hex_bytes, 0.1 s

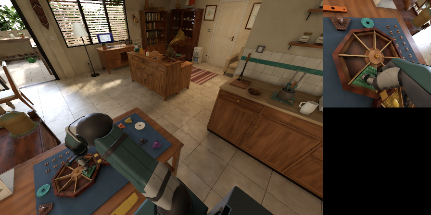R -434 737 351, 49 85 -17, -80 52 31, 0, tips 50 40 119, 20 47 121, 5 40 64. Base. Camera 1650, 0 61 79, 100 0 0

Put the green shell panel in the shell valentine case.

80281C82F800800800FFF800800800800800800800800800800800800
